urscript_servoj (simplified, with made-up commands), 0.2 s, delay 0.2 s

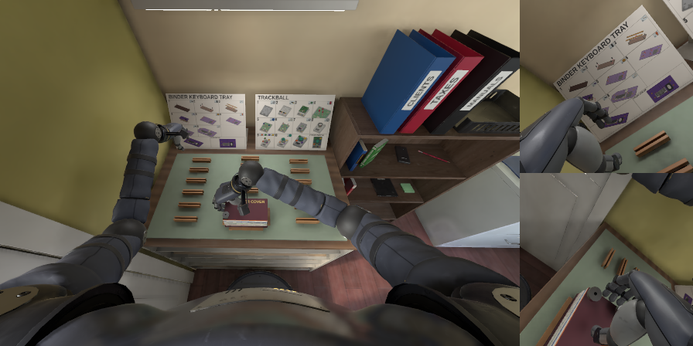R joints 39 8 -65 93 50 -73 -22, 397 111 108, 0 -10 -99, 1 99 -10, 48, tips 15 16 124, 21 79 125, 4 79 125, -12 79 121, -27 81 109. L joints 31 21 -4 79 23 -62 -1, 681 339 168, 17 0 -99, -98 1 -17, 48, tips 15 -15 124, 24 -78 126, 6 -78 126, -10 -40 66, -21 -39 59. Torso joints 864. Base. Head 0 54. Camera 124 1 715, 58 0 -81, 0 -100 0
right: servoj([0.6777, 0.1417, -1.1379, 1.6313, 0.8806, -1.2729, -0.3821])
right: rq_move(126)
right: set_thumb([0.015, 0.016, 0.124])
right: set_index([0.021, 0.079, 0.125])
right: set_middle([0.004, 0.079, 0.125])
right: set_ring([-0.012, 0.079, 0.121])
right: set_little([-0.027, 0.081, 0.109])
left: servoj([0.5382, 0.3726, -0.0654, 1.3729, 0.3934, -1.0814, -0.0236])
left: rq_move(127)
left: set_thumb([0.015, -0.015, 0.124])
left: set_index([0.024, -0.078, 0.126])
left: set_middle([0.006, -0.078, 0.126])
left: set_ring([-0.010, -0.040, 0.066])
left: set_little([-0.021, -0.039, 0.059])
set_torso([0.864])
set_base([0.000, 0.000, 0.0000])
set_head([0.0013, 0.9494])

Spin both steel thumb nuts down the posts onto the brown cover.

right: servoj([0.6569, 0.1126, -1.1669, 1.6592, 0.8291, -1.2792, -0.3246])
right: rq_move(128)
right: set_middle([0.004, 0.078, 0.125])
right: set_ring([-0.012, 0.078, 0.121])
left: servoj([0.5397, 0.3716, -0.0665, 1.3709, 0.3924, -1.0815, -0.0234])
left: rq_move(125)
left: set_thumb([0.015, -0.014, 0.125])
left: set_index([0.024, -0.078, 0.125])
left: set_little([-0.021, -0.038, 0.059])
set_base([0.000, 0.000, -0.0003])
